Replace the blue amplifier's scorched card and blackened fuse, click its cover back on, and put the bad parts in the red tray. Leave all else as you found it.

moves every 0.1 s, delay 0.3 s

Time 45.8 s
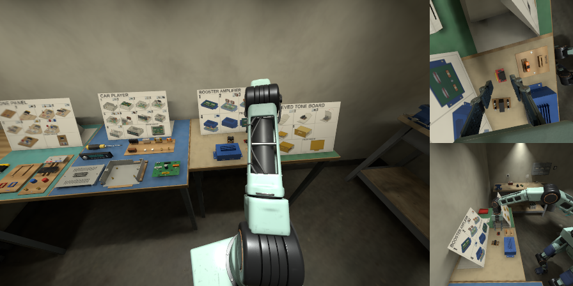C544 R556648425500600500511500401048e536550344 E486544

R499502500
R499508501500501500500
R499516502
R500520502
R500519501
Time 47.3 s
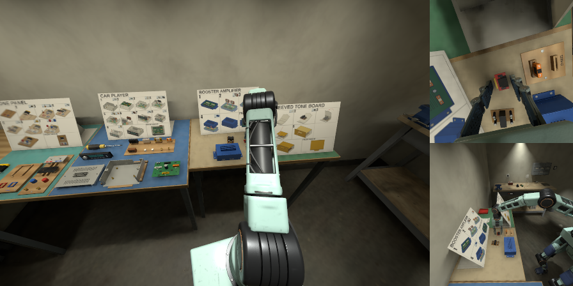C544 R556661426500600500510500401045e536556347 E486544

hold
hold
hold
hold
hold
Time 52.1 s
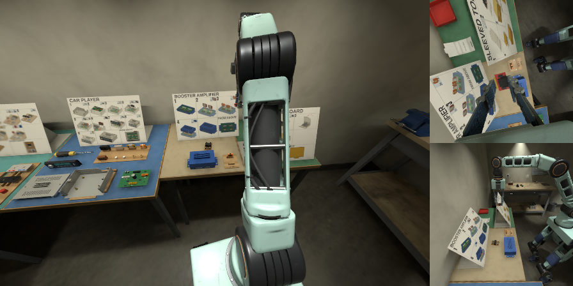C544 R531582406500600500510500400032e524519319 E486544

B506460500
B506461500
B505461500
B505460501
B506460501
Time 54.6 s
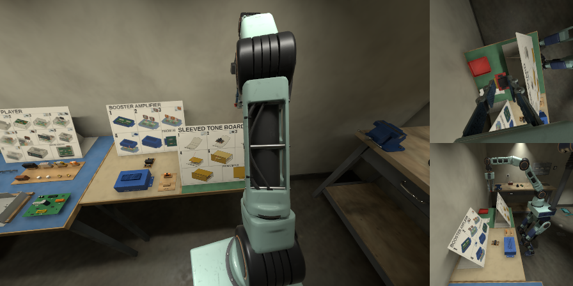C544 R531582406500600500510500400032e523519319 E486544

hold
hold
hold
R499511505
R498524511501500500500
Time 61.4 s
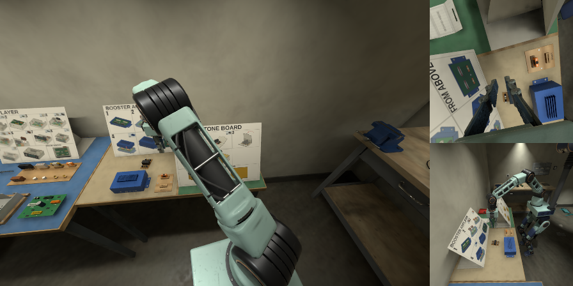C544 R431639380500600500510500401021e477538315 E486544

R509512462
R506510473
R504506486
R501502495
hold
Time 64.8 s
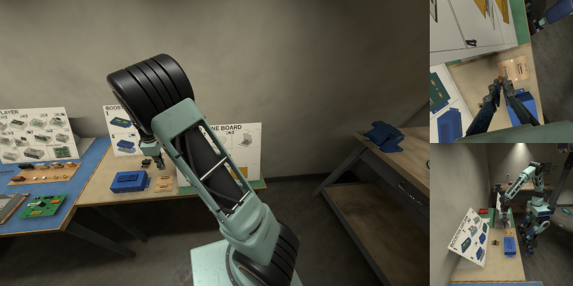C544 R435643359500600500510500400008e480524301 E486544

R492490552
R497490550
R504491547
R517493541
R529495535
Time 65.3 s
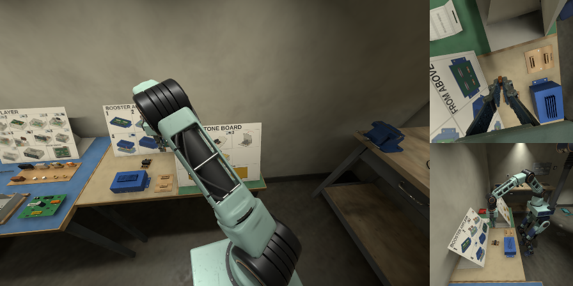C544 R431638386501600499510499400008e477538315 E486544

R540496527
R547498519
R551500516
R553501516
R553502516
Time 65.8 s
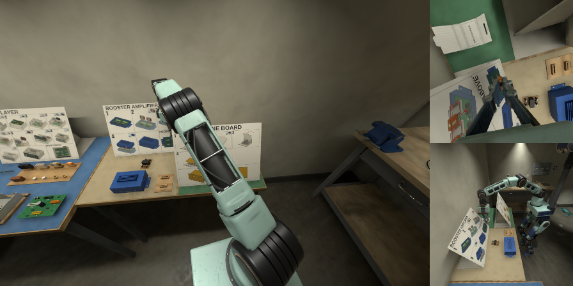C544 R445635405500600500510500400008e482548328 E486544

R552503516501500500500
R552504517503500500500
R552505518504500500500
R552506519504500500500
R551507520504500500500
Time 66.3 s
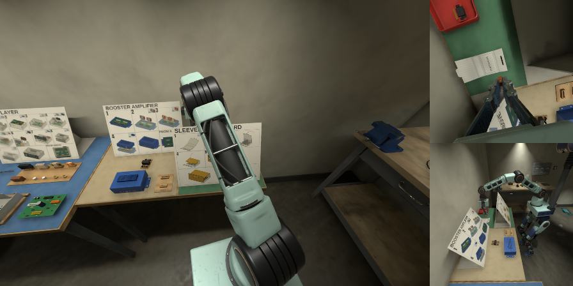C544 R474636414499600501510501400008e495542332 E486544

R550508520504499500500
R550508520505499500500
R551508521505500500500
R551508521504500500500
R550508521504500500500
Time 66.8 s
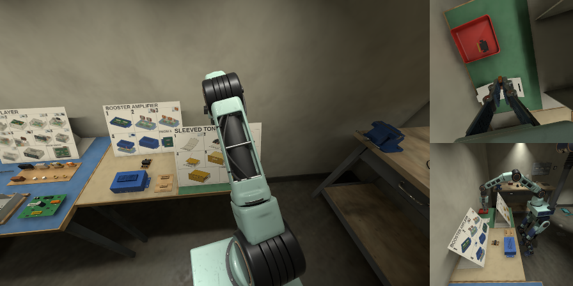C544 R501640425498600508511508401008e507541336 E486544

R548508519505500500500
R540506516504500500500
R529504512503500500500
R515503506
hold
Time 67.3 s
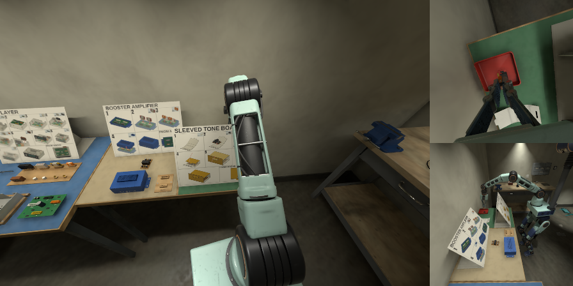C544 R528644436498599516511516402008e521546342 E486544

hold
hold
R501507500
R501516500
R500523500
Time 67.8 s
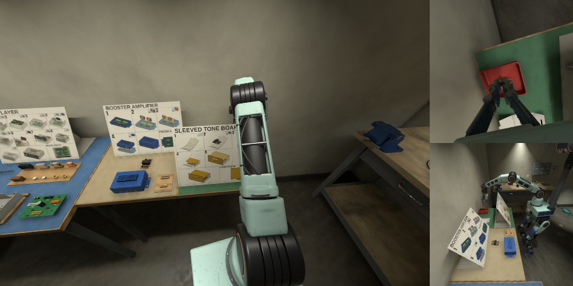C544 R534645438498598517511517402008e525548343 E486544

R499523500
R500519500
R500513500500500500540
R500506500500500500540
R500502500500500500540
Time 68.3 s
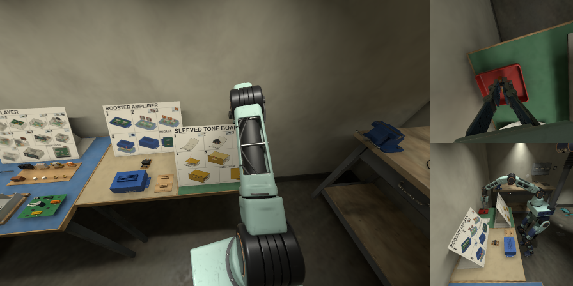C544 R534654438498599517511517402008e525552345 E486544

R500500500500500500532
hold
hold
hold
hold
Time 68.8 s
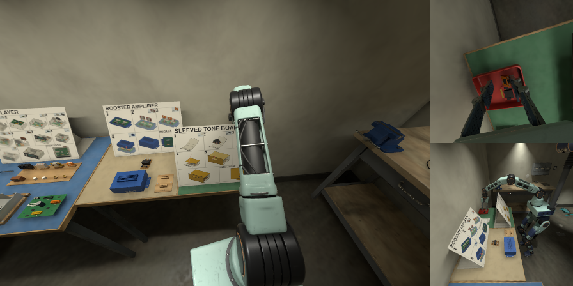C544 R534657438498599517511517402050e526554346 E486544

R500491500
R500480500
R500468500
R500463500
R500466500
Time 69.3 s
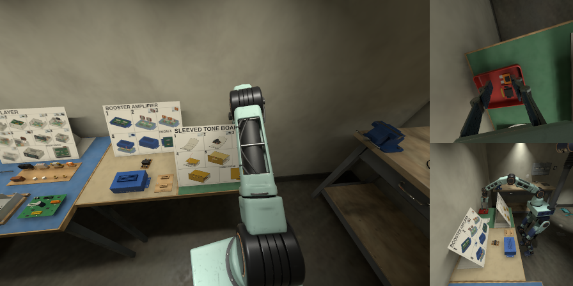C544 R534654438498599517511517402050e525553346 E486544

R500475500
R500488500
hold
hold
hold
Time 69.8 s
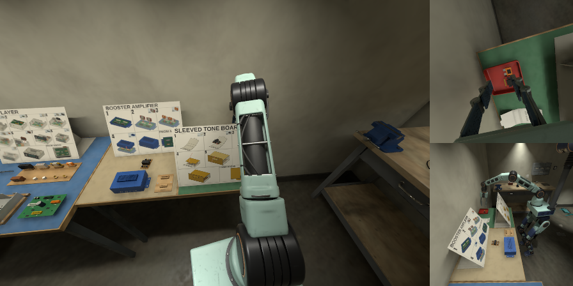C544 R534638438498598517511518402050e525546342 E486544

hold
hold
hold
hold
hold
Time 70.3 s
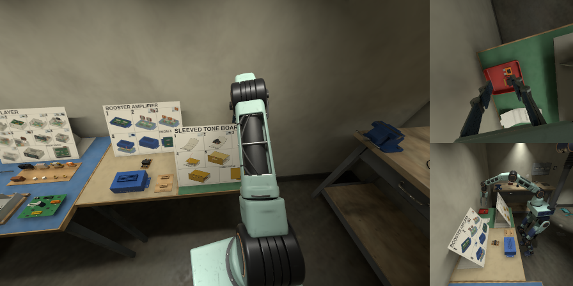C544 R534638438498599517511517402050e525546342 E486544

hold
hold
hold
hold
hold
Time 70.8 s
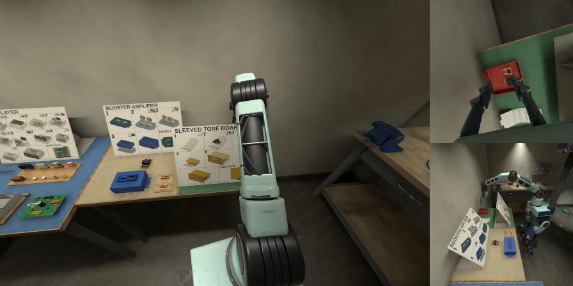C544 R534638438498599517511517402050e526546342 E486544

done
